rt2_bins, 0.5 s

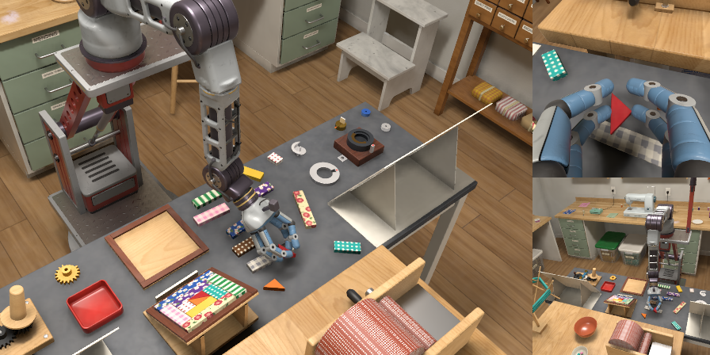R 782 79 62, 74 23 -63, 29 -96 -1, 13, tips 18 -15 145, 18 14 145, -18 20 147, -18 -20 147. Base. Camera 1393 -540 1200, -53 46 -72, 62 78 5

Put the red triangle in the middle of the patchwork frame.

0 98 98 134 128 128 55 229 128 128 128 128 128 128 128 128 128 128 128 128 128 128 128
